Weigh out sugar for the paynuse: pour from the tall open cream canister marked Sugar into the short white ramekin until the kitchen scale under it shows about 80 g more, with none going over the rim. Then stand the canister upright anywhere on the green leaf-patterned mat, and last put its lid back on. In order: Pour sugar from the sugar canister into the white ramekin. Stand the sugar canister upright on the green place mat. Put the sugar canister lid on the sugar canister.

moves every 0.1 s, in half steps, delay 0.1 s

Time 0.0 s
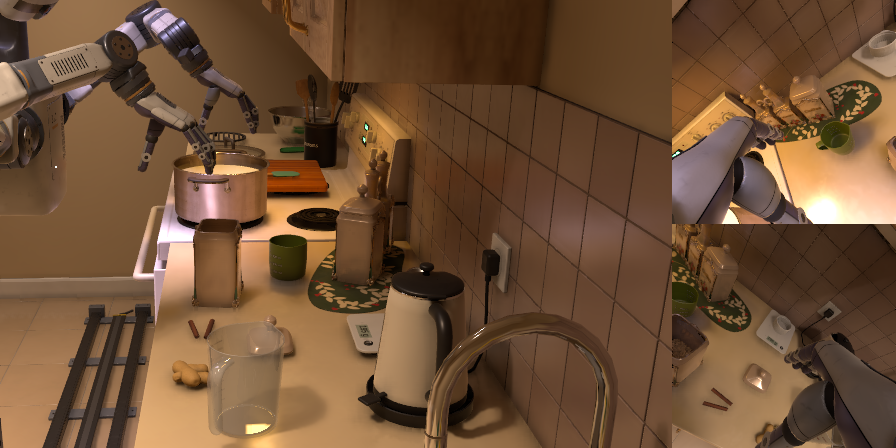C518 R432592617500600500599500512096t515488623i521606624m504606625r487607622l472604602e364558543 L444594715500600500401500488096t515512623i521394624m504394625r487393622l472396602e388544790

hold
B500498501
B500492505
B500483511
B500474516
B499466521
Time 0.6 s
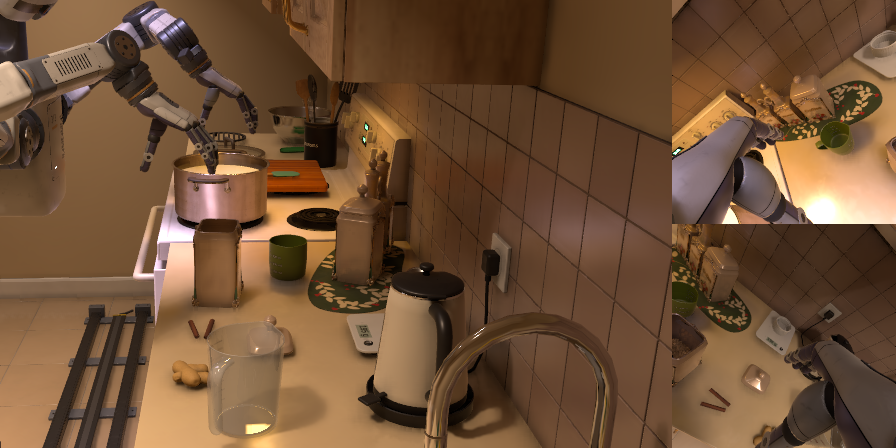C518 R433592616500600500599500513096t515488623i521606624m504606625r487607622l472604602e367558541 L444594714500600500401500486096t515512623i521394624m504394625r487393622l472396602e387544787

B498459526
B498452530
B497446533
B495441536
B492437539
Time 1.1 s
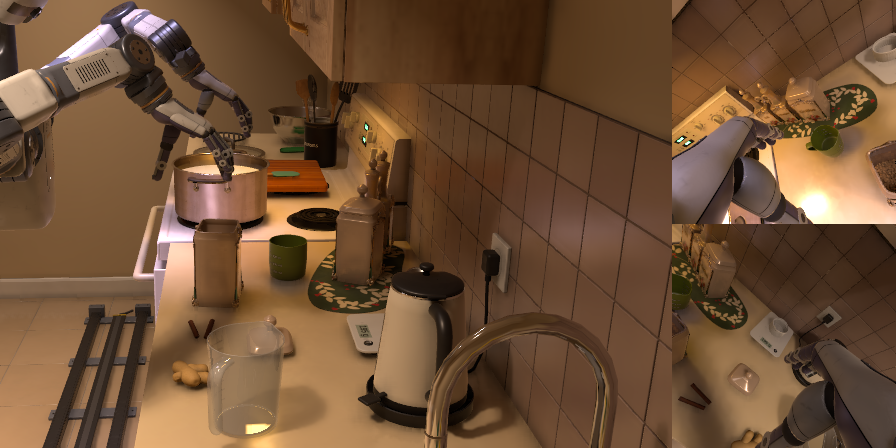C518 R442592602500600500597500524096t515488623i521606624m504606625r487607622l472604602e383558522 L442594700500600500403500475096t515512623i521394624m504394625r487393622l472396602e378544770

B490432542
B488430543
B485431543
B483431544
B482432543
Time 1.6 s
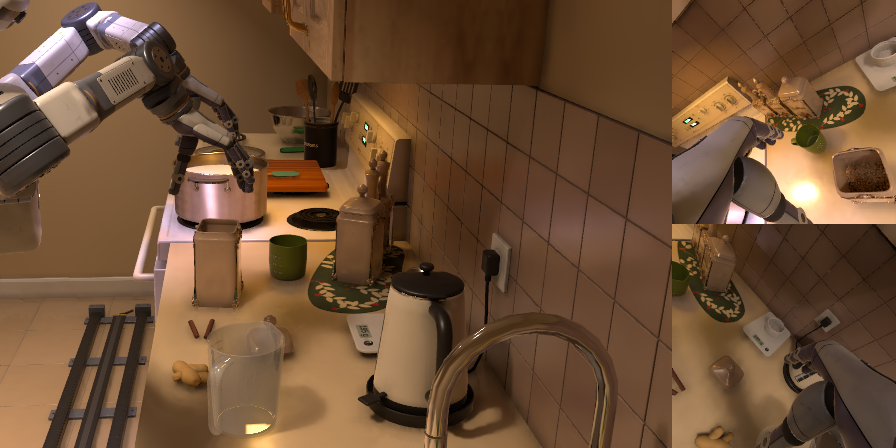C518 R453592582500600500592500539096t515488623i521606624m504606625r487607622l472604602e406558496 L437594680500600500408500461096t515512623i521394624m504394625r487393622l472396602e363544739

B480436541
B478439539
B479445537
B479451533
B480457529
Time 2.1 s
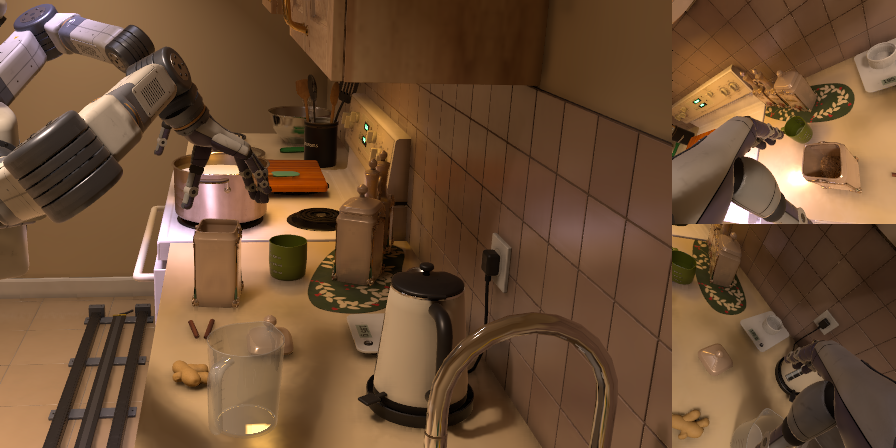C518 R459592567500600500586500551096t515488623i521606624m504606625r487607622l472604602e427558473 L430593661500600500414500448096t515512623i521394624m504394625r487393622l472396602e348544707

B483463525
B485470521
B488478516
B492486511
B496493505
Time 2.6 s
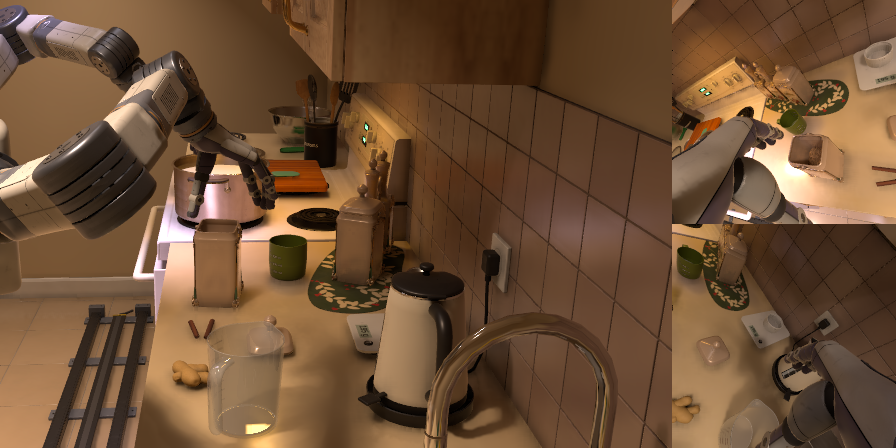C518 R462592557500600500581500559096t515488623i521606624m504606625r487607622l472604602e439558461 L425593648500600500419500441096t515512623i521394624m504394625r487393622l472396602e339544687

hold
hold
hold
hold
hold
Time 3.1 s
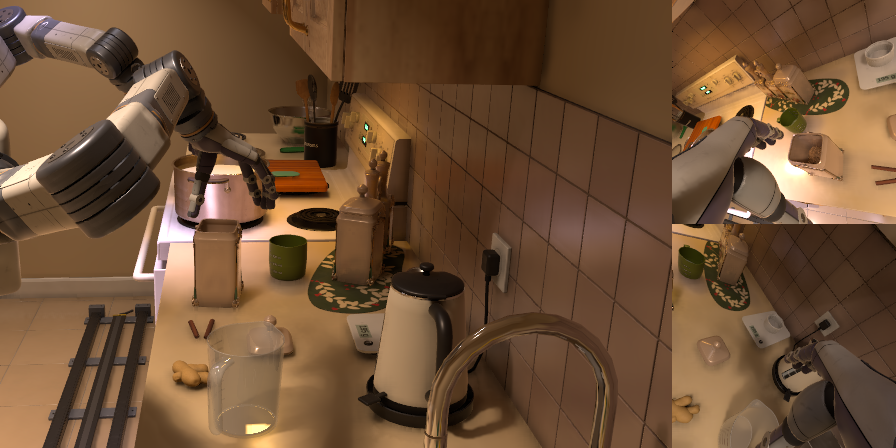C518 R462592557500600500580500559096t515488623i521606624m504606625r487607622l472604602e440558459 L424594648500600500420500440096t515512623i521394624m504394625r487393622l472396602e338544685

Li500499500
Lt500505498i500494497m500497498r500499500
Lt499512494i500487493m500490494r500494497l500497498
Lt499518489i500481488m500486491r500490494l500493495
Lt502520486i500481487m500480486r500481487l498485488
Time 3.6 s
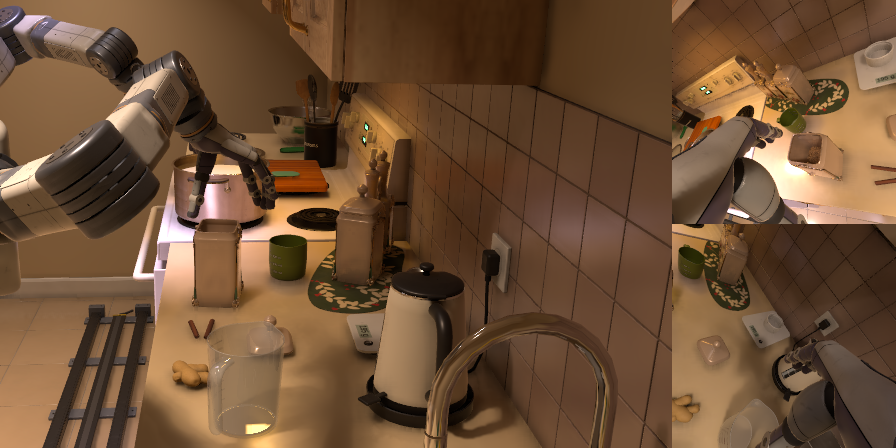C518 R462592557500600500580500559096t515488623i521606624m504606625r487607622l472604602e440558459 L424594648500600500420500440096t515520620i521389622m504388622r487390620l472395602e338544685

Lt499512490i500486488r500486489l498484486
Lt500506494i500492492m500490492
Lt500502497r500493494
Ll499496495
L502502502
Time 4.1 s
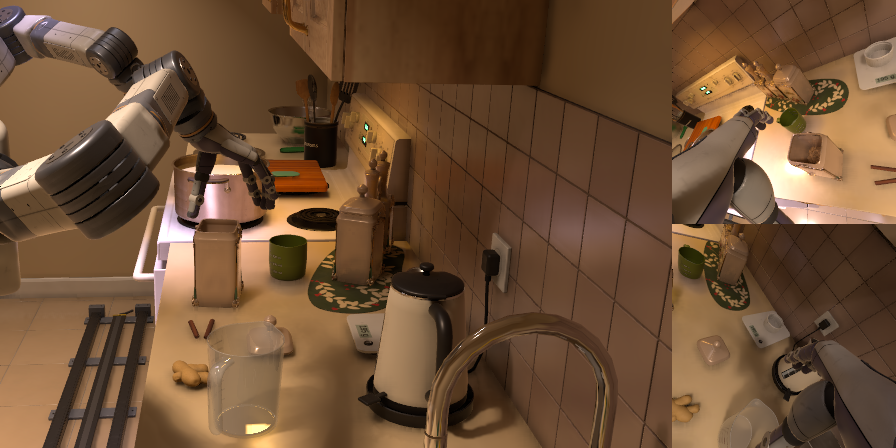C518 R462592557500600500580500559096t515488623i521606624m504606625r487607622l472604602e440558459 L424594648500600500420500440096t515536607i521370607m504370608r487371606l470378587e338544685

L506504506496502498500
L513508511492504496500i500501501m500501501r500501500
L521512521486508493500l500499499
L531520531480510489500t499499501i500502501m500501500r500501501
L540526540473514487500m500501501
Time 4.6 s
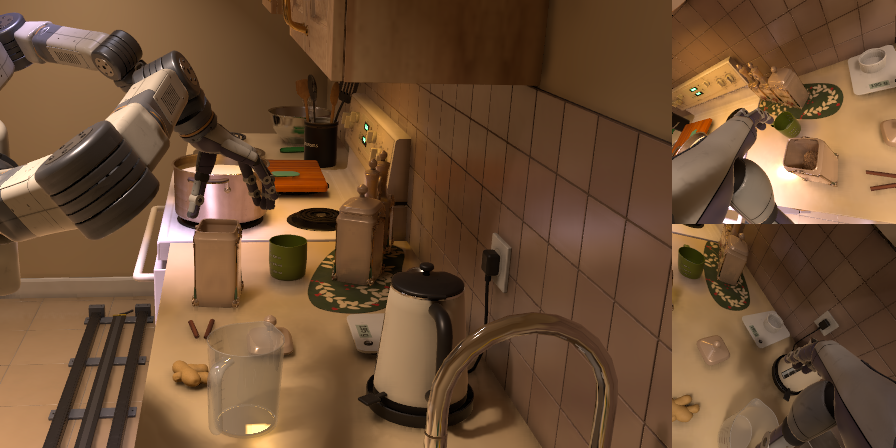C518 R462592557500600500580500559096t515488623i521606624m504606625r487607622l472604602e440558459 L427595650502600495418499443096t516536606i521371608m504370609r487370605l469376585e337547687

L546528546469516485500i500501501r500501502l500501501
L548530548467518485500t500497502i500502502m500501501r500501501
L550532548467516483500t500499501i500499500r500502501l501501502e489560520
L550532546467516483500t500496503i500502501m500502501e495556516
L546534544467516483500t500500499i500501500m500501500r500501501
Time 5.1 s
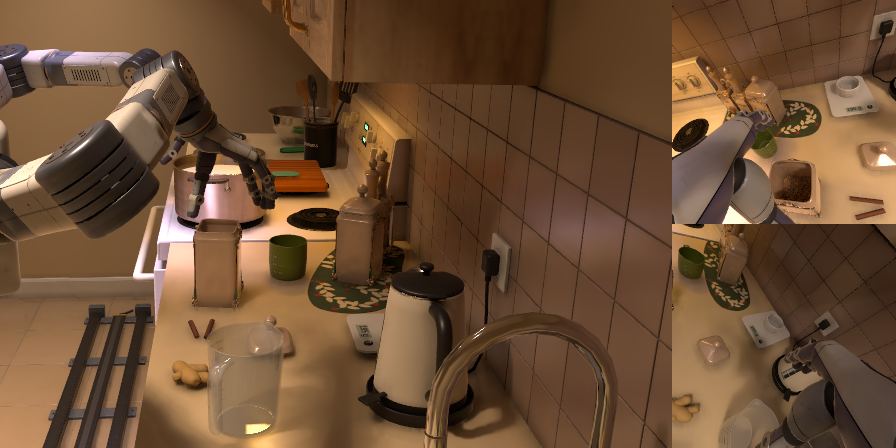C518 R462592557500600500580500559096t515488623i521606624m504606625r487607622l472604602e440558459 L439602660511594468410496456096t515534608i521373609m504371610r487371607l470377585e333563694

L540538544467516483500t500498502i500503502m500501501
L530544545467516483500t500495504i500504503m500502501
L518552545467516483500t500490507i500506504m500503502
L504562544467516483500t500502499i500499500m500500501
L494570540467516483500i500496498
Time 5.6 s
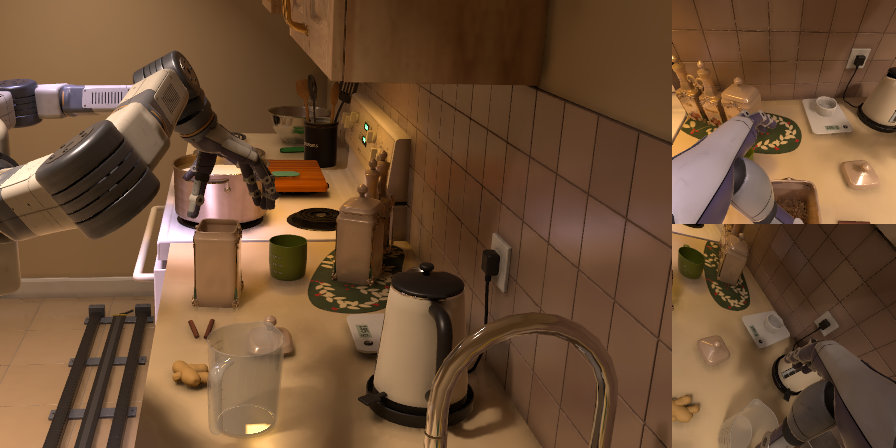C518 R462592557500600500580500559096t515488623i521606624m504606625r487607622l472604602e440558459 L448612670517579441404498471096t515528613i521377612m504374611r487372607l470378588e334580696

L488572539467516483500t500506496
L486572537467518483500
L485570535469516485500
L489562530473514487500
L491552524478512489500l500499499
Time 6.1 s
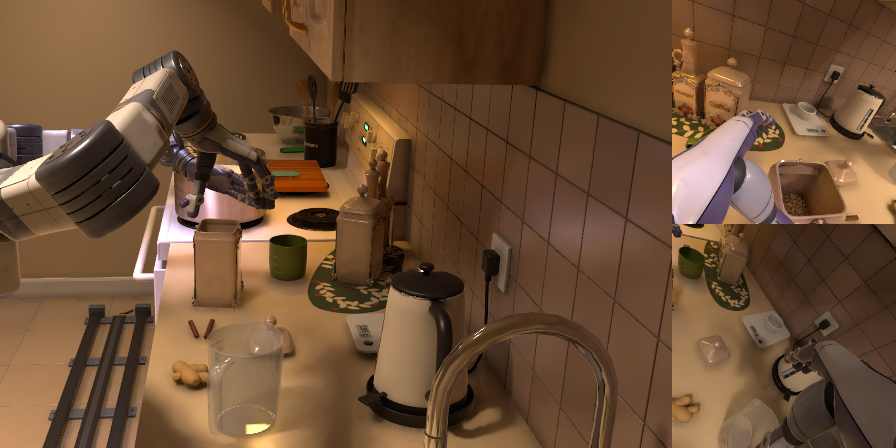C518 R462592557500600500580500559096t515488623i521606624m504606625r487607622l472604602e440558459 L445630680516554417401506485096t515533610i521373610m504373612r487372607l470378588e334603695

L493536516484510493500
L494522508490506494500
L498508502
hold
hold
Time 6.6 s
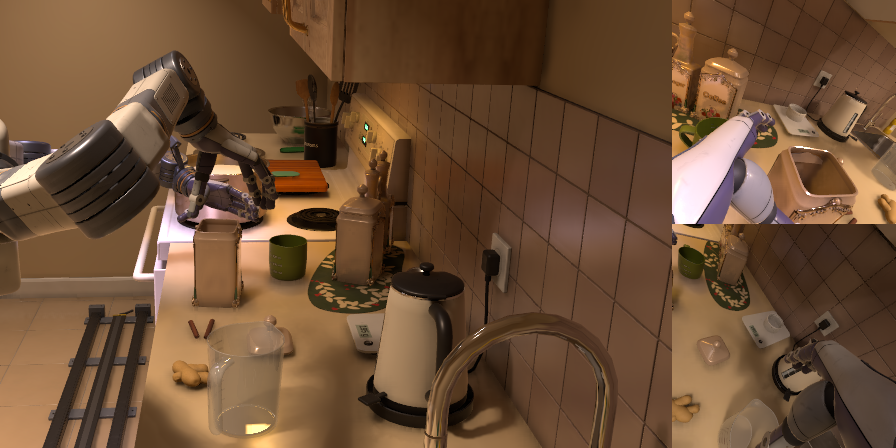C518 R462592557500600500580500559096t515488623i521606624m504606625r487607622l472604602e440558459 L443637683513544411401511490096t515533610i521373610m504373612r487372607l470378587e339612691

L500508496t500499501i500501501m500501501r500501501l500501501e500514496
L500522492t500498502i500502501m500501500r500503502l501502502
L501542484t500497502i500504502m500502501
L501552478t500498502i500504503m500504503r500503503l501502502
L499562474t500498501i500502501m500501500r500502502
L499560474t500492505i500505503m500503501r500503503l501502503
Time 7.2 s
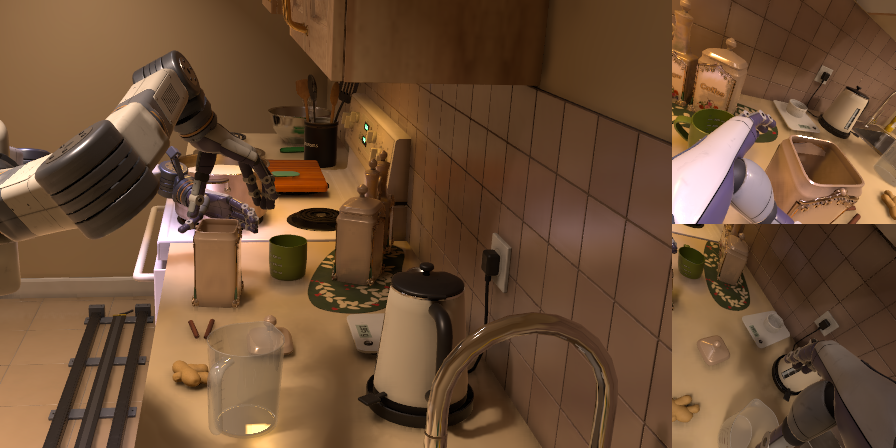C518 R462592557500600500580500559096t515488623i521606624m504606625r487607622l472604602e440558459 L443642681513545411401511491096t515531611i521376612m504374612r487375609l471379589e339617689

L499552474t500497502i500502502m500503502
L501542476t500497502i500502502m500502502r500502501l500502502
L501526482t500504498m500502503l500501501
L499516488t500501500i500502501m500500501r500501500
Lt500491504i500506503m500503501
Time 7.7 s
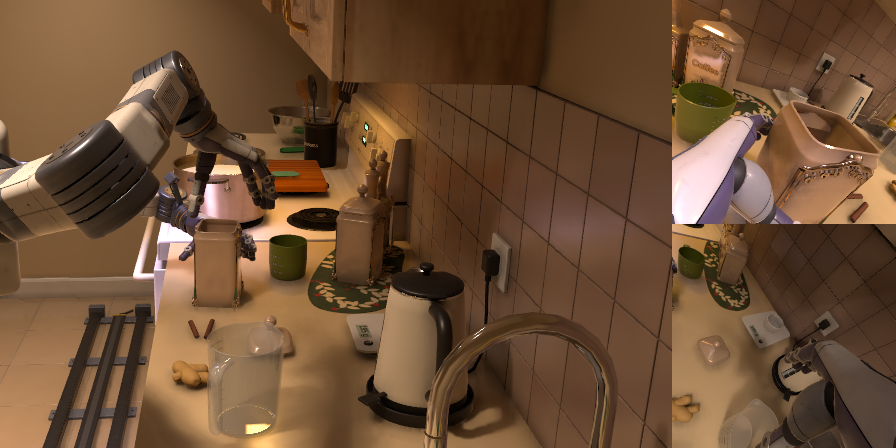C518 R462592557500600500580500559096t515488623i521606624m504606625r487607622l472604602e440558459 L443656674513544411401511490096t515526615i521380615m504379615r488379612l472384593e339623687

Lt500498501i500501501m500501501
Lt500501499i500498499
Lt500500501m500504504r500504503l500505505
Lm500505504
Lt500496502m500506503r500504503
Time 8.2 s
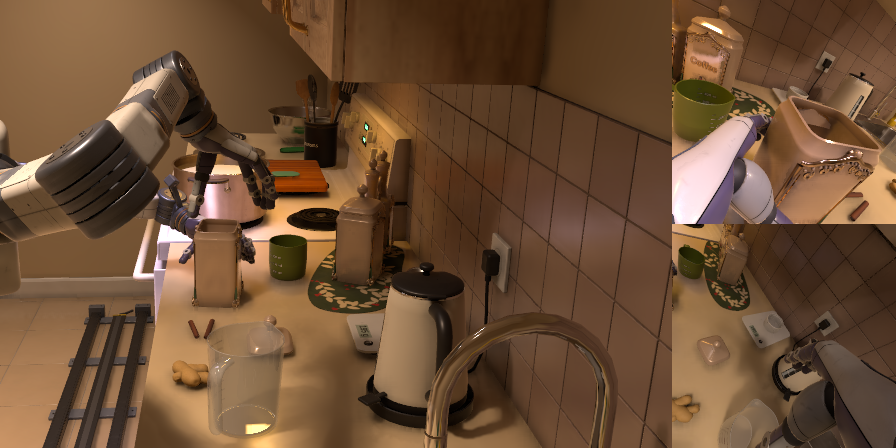C518 R462592557500600500580500559096t515488623i521606624m504606625r487607622l472604602e440558459 L443657673513545411401511490096t515525616i521381616m504381618r488380613l472384594e338624686

Lt500497501m500506503r500504503l500504503
Lt500498501m500506503r500504503l500505503
Lt500498501r500505503l500505503
Lt500498501m500505503r500505503l500505503
Lt500498501m500505502r500505503l500503503
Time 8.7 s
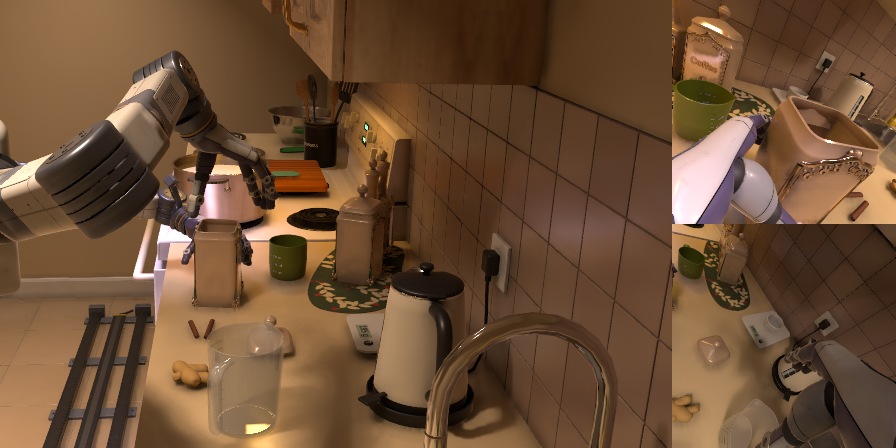C518 R462592557500600500580500559096t515488623i521606624m504606625r487607622l472604602e440558459 L443657673513545412401511490096t515520619i521380615m504390623r488387618l472393600e338624686

Lt500498501m500505501r500505503
Lt500497502m500505500r500505502
Lt500497502m500506500r500506501l500502501
Lt501496502m500501500r500505500
Lt501496502r500504500
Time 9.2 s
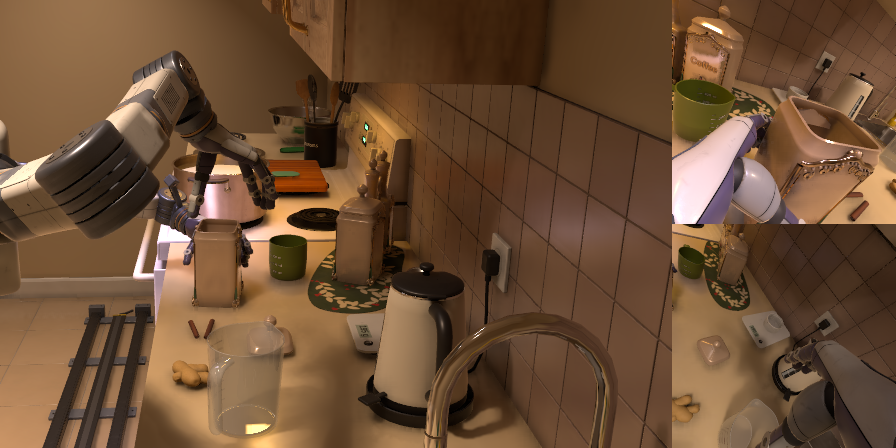C518 R462592557500600500580500559096t515488623i521606624m504606625r487607622l472604602e440558459 L443657673513545412401511490096t515516621i521380615m504396625r488395622l472397603e338624686

Lt500496502r500499500l500499500
hold
Lt500497501
Lt500497501l501501501
Lt500497501
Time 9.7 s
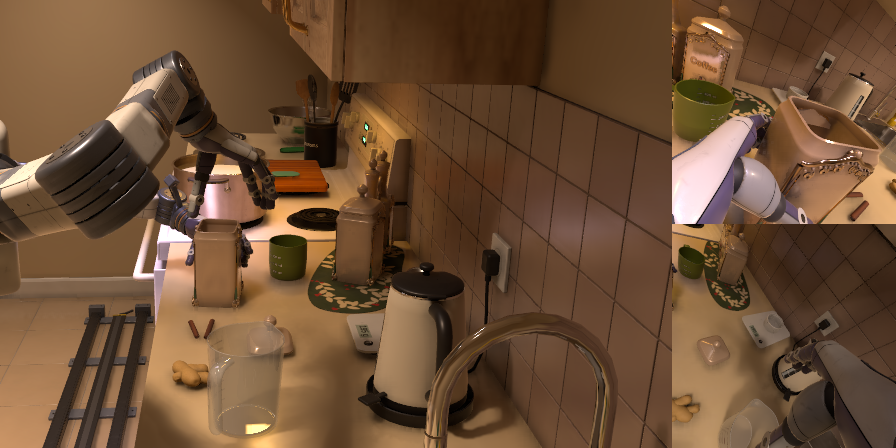C518 R462592557500600500580500559096t515488623i521606624m504606625r487607622l472604602e440558459 L443657673513545411401511490096t515510624i521380615m504396625r488395622l472397603e338624686

Ll500503502
Lt500494500l500504502
Lt500495500l500504502
Lt500496500
Lt500495500l500502501
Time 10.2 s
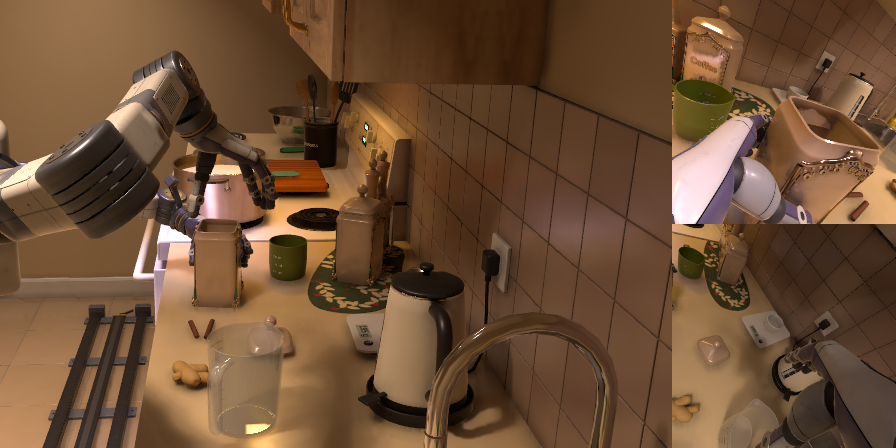C518 R462592557500600500580500559096t515488623i521606624m504606625r487607622l472604602e440558459 L443657673513545411401511490096t515504625i521380615m504396625r488395622l472402606e338624686

Lt500495500l500503501
Ll500504502
Lt499496500
Lt500494501i500503502m500504501r500499500l500490495
Lt500481500i500508503m500507501
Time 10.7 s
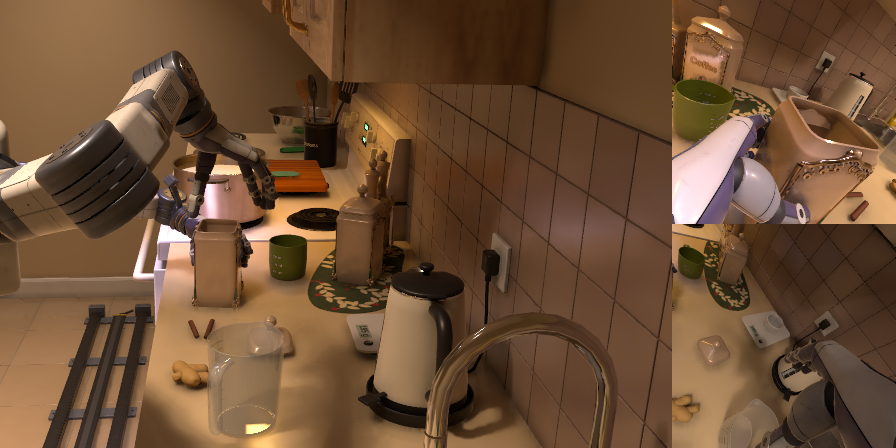C518 R462592557500600500580500559096t515488623i521606624m504606625r487607622l472604602e440558459 L443657673513545412401511490096t515499624i521380615m504396625r488395622l472407608e338624686

Lt501469498i500513505m500511501r500501500
Lt501467497i500512504m500512501r500503501
Lt501466495i500512505m500516500r500505501l500501501
Lt502461493i500517508m500522500l500506503
hold
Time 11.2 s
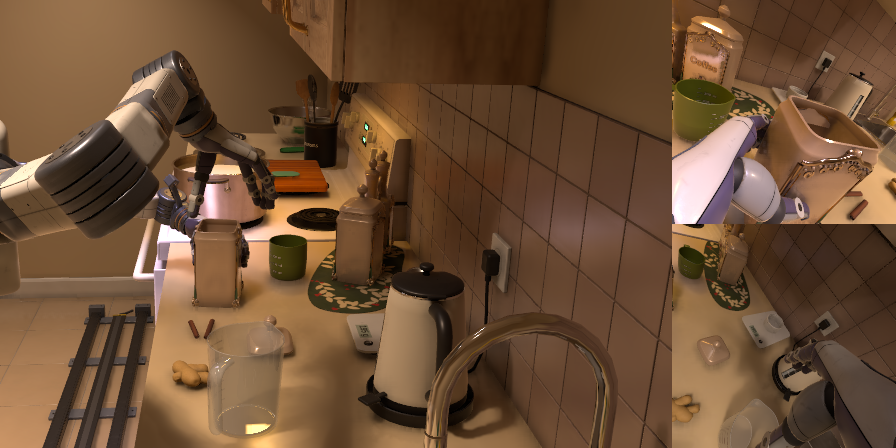C518 R462592557500600500580500559096t515488623i521606624m504606625r487607622l472604602e440558459 L443657673513545411401510491089t516496625i520387618m504397625r488396622l472397603e339624686

Lm500520500l500504502
hold
hold
L498498494506500502500
L497494488512502501500
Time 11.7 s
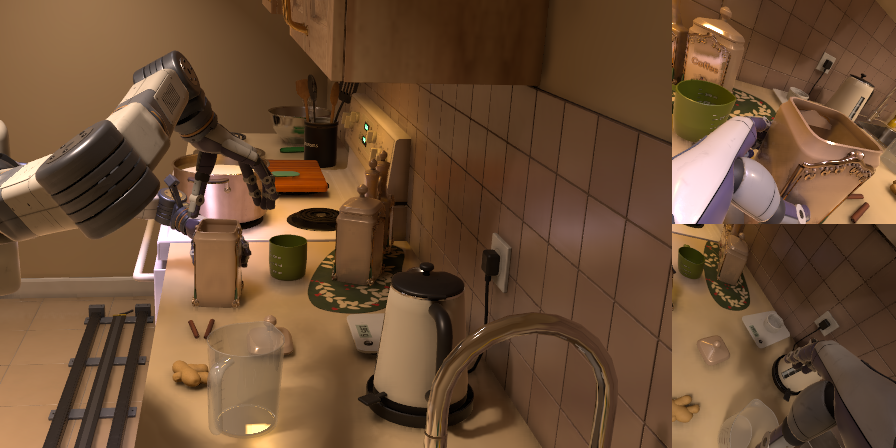C518 R462592557500600500580500559096t515488623i521606624m504606625r487607622l472604602e440558459 L443657673514544411401511490091t516498624i520386619m504399625r488398622l473404607e338624686

L497486480520502501500i501516506m500517500r500501500
L497482472528502499500
L499478466534502499500
L498480464538500500500
L498482462538500500500
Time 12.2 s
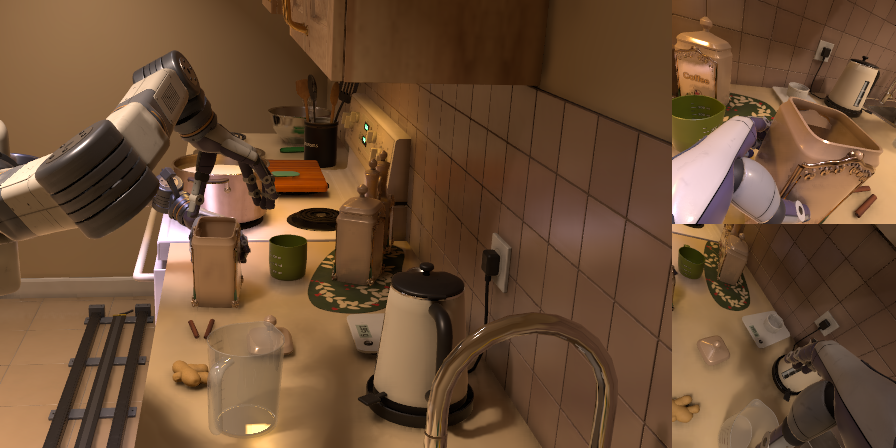C518 R462592557500600500580500559096t515488623i521606624m504606625r487607622l472604602e440558459 L443653669514561422401512492091t516498624i520385619m504399626r488397622l473404607e334619689

L498486462536500500500
L498488462536502500500
L498490460538502500500
L498492460536502500500i501516506m499517499r499502500
L498496460536502500500
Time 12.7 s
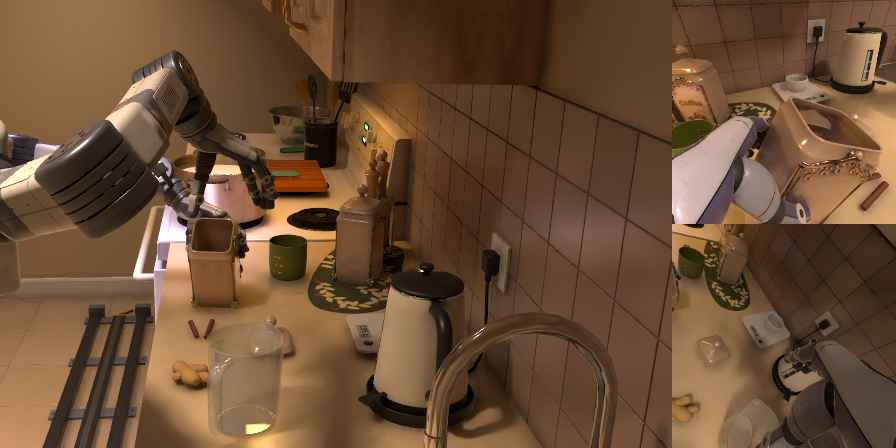C518 R462592557500600500580500559096t515488623i521606624m504606625r487607622l472604602e440558459 L443650661514582445401515496091t516498624i520385619m504399626r488397622l473404607e331608694

L498496462536500500500
L498492464534500501500t501459493i501515505r500503501e516452507
L499478470530500501500
L499462480524500501500
L502440494514498497500
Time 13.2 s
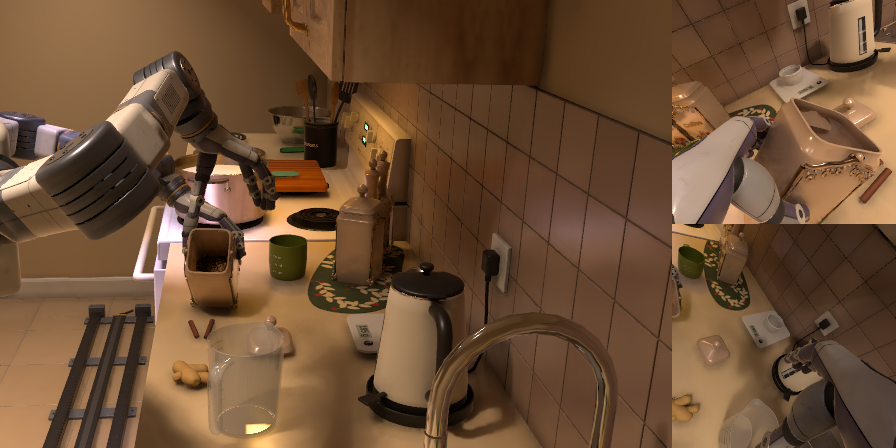C518 R462592557500600500580500559096t515488623i521606624m504606625r487607622l472604602e440558459 L443649653513594468401514501090t515498624i521387620m504399625r487398622l473404607e334598696

L500426506508496496500i500510504
L499424530506490494500
L498430552508484492500
L501436570507478488500
L499444574507478488500
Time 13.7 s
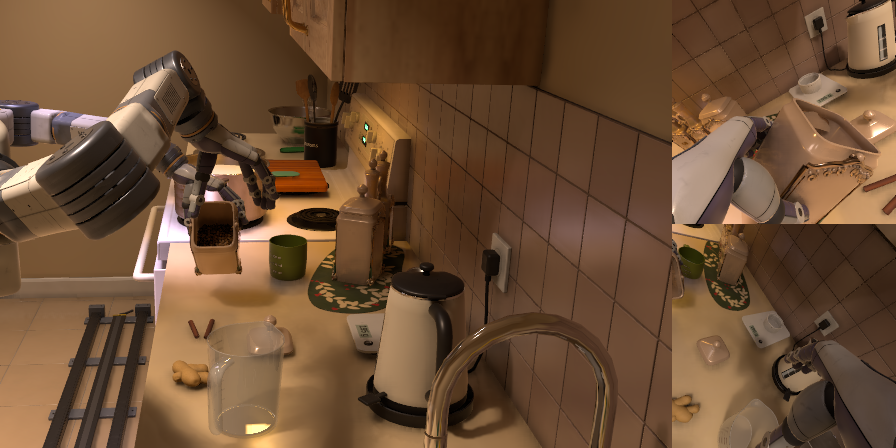C518 R462592557500600500580500559096t515488623i521606624m504606625r487607622l472604602e440558459 L443633660519596478402518493090t515498624i521387620m503399625r487398622l473404607e332591697

L499444576507476488500
L499444576509476488500e472478503
L499442574509476488500
L499444572509476488500t503458494i500510504m502517500
L499444572509476488500
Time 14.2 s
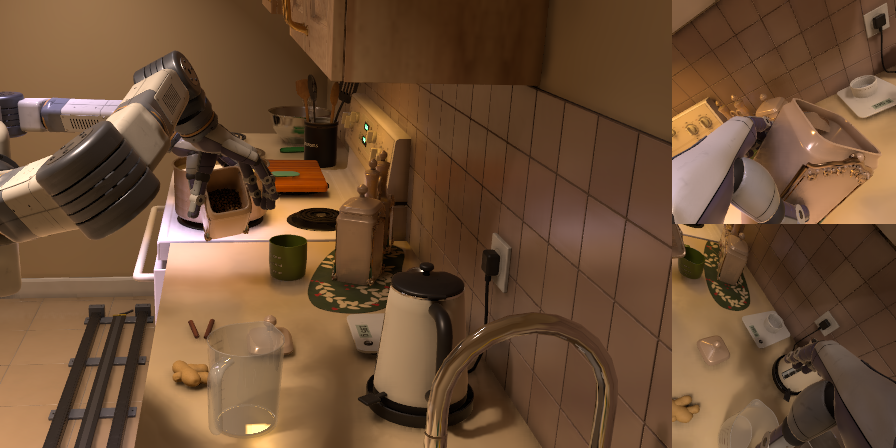C518 R462592557500600500580500559096t515488623i521606624m504606625r487607622l472604602e440558459 L444620680533594490408529475090t515498624i521387620m503399625r487398622l473404607e325587697

L501446574509476488500
L501446572509478488500
L499450566507480488500
L498458550508484490500t501458493i500509503r500502500
L497470532506488494500
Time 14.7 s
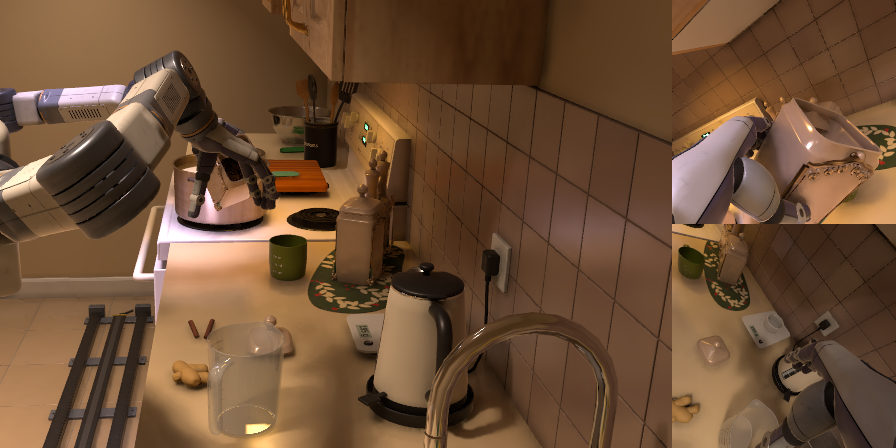C518 R462592557500600500580500559096t515488623i521606624m504606625r487607622l472604602e439558459 L445608699543590503418540460090t516498624i521387620m504399626r487398622l473404606e322585697

L499480514
hold
hold
hold
hold
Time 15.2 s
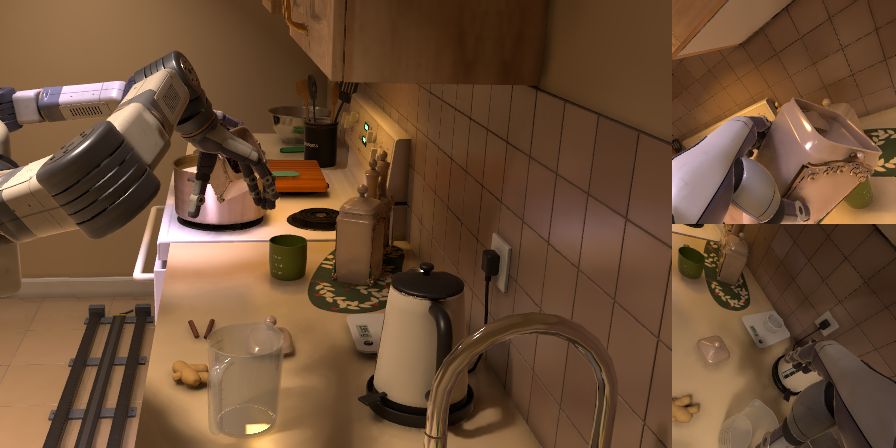C518 R462592557500600500580500559096t515488623i521606624m504606625r487607622l472604602e439558459 L445606703544590506420542457089t516497625i521387620m504399626r487398622l473404606e322585697

Lm501518499r501504501
hold
L496492496
hold
hold
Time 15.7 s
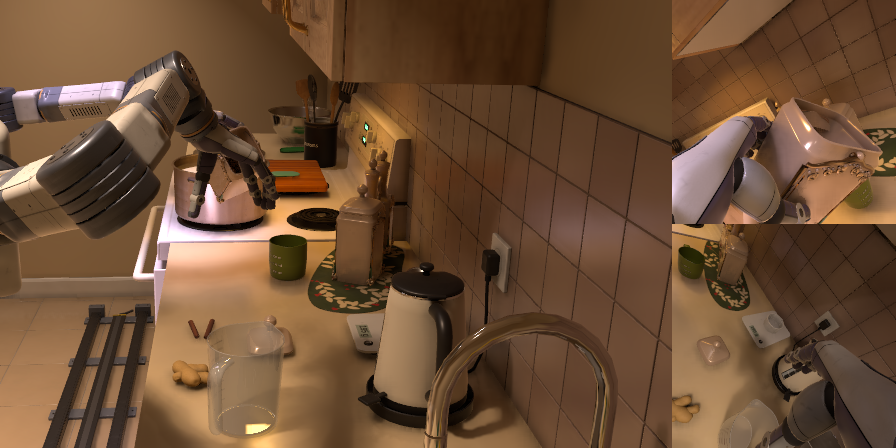C518 R462592557500600500580500559096t515488623i521606624m504606625r487607622l472604602e439558459 L445606702544590506420542457089t516498624i520388620m504399625r488398622l473404606e322585697

hold
hold
hold
Lt500458493i500507503r500502500 B500500497
B500500488
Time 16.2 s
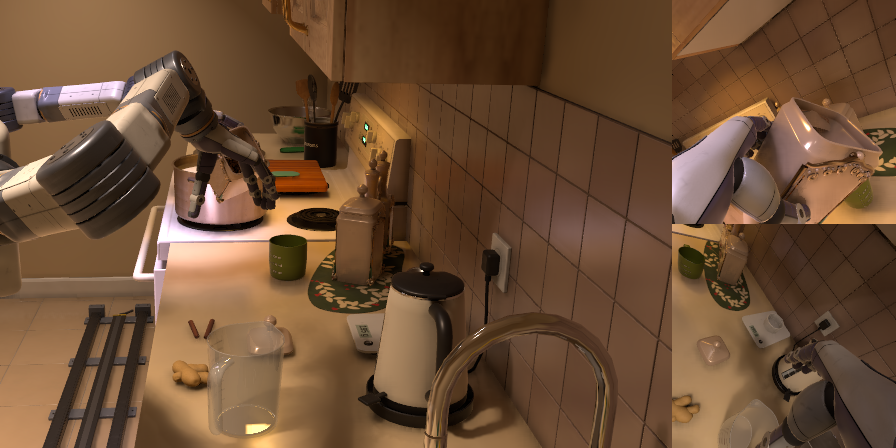C518 R462592557500600500580500559096t515488623i521606624m504606625r487607622l472604602e439558459 L445606702544590506420542457089t516498624i520388620m504399625r488399622l473404606e322585697

B500500474
L500492494502500498500r500504501 B500500460
B500499449
B499498440
B499498431
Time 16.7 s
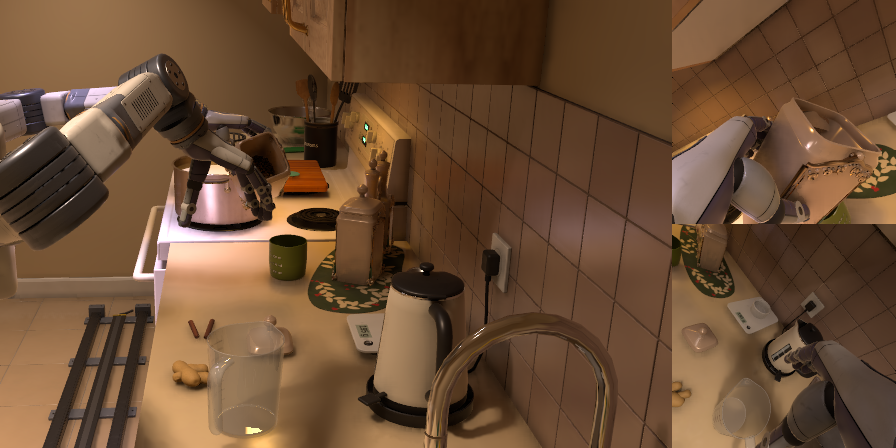C518 R462592541500600500588500548096t515488623i521606624m504606625r487607622l472604602e428558449 L463606688545589500415543468090t515498624i520387620m504399625r487398622l473404606e337585699

B500499425
B500499424
L496492500 B499498425
B499498428
B500499433
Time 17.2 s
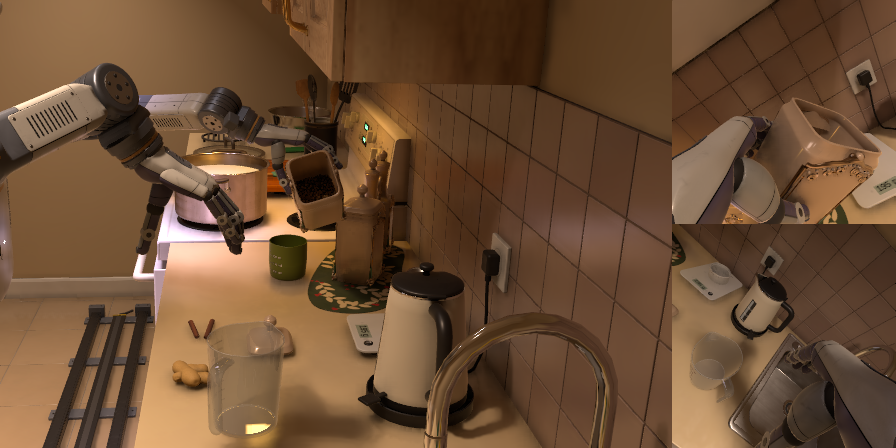C518 R454592511500600500597500525096t515488623i521606624m504606625r487607622l472604602e396558429 L492606652543589489410542490090t515498624i520387620m504399625r487398622l473404606e375585694

B500499441
B500499451
B500499462
B500500476
B500500489
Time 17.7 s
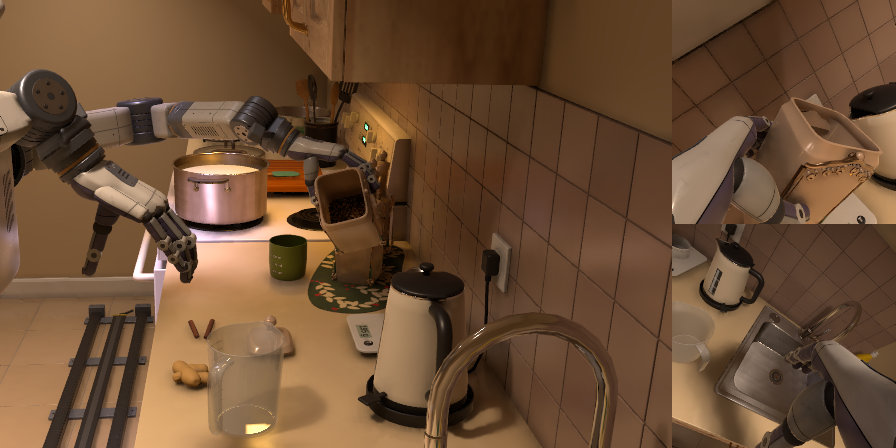C518 R442592487500600500600500504096t515488623i521606624m504606625r487607622l472604602e369558419 L509606617540589480410542510090t515498624i520387619m504399625r487398622l473404606e403585683

hold
hold
hold
hold
hold
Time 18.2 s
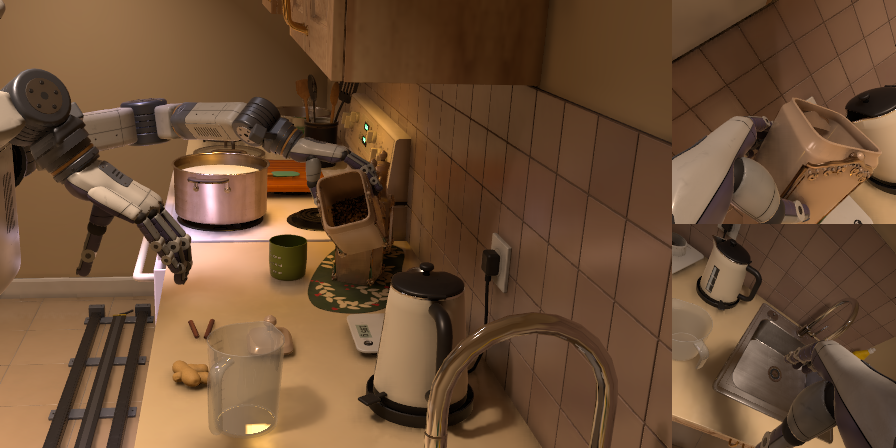C518 R441592487500600500600500503096t515488623i521606624m504606625r487607622l472604602e367558419 L510606616540589480410543510089t515497624i520387620m504399625r487398622l473404606e405585682

hold
hold
hold
R502506506502498498500 L502498506502498496500
R509516514506498498500 L509506514502494494500
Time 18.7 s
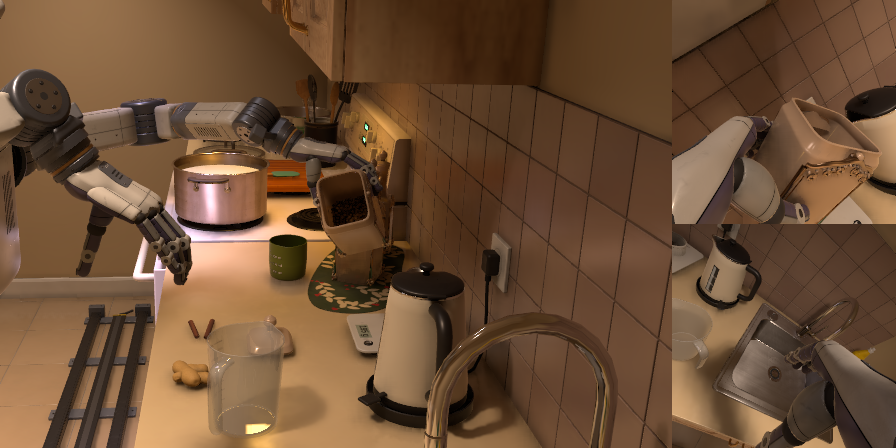C518 R441592486500600500600500503096t515488623i521606624m504606625r487607622l472604602e367558419 L510606616540589480410543510090t515498624i520387620m504399625r487398622l473404606e405585682

R519530527510496496500 L519518529504488490500
R528542539514494491500 L528528541505482486500
R536558550516492489500 L538540554507478484500
R540568556520492489500 L547546562507474480500t500458493i501509504m501519500r501504501
R540578554520492489500 L549548564509472478500
